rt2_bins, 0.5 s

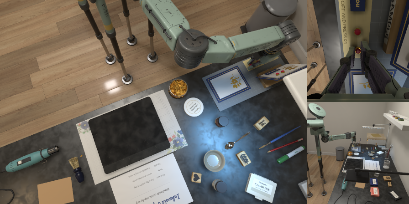R 747 202 27, 0 0 -100, 94 -34 0, 11. Base. Camera 710 -404 886, -18 16 -97, 70 72 -1

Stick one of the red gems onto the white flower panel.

0 127 92 158 129 114 128 239 128 128 128
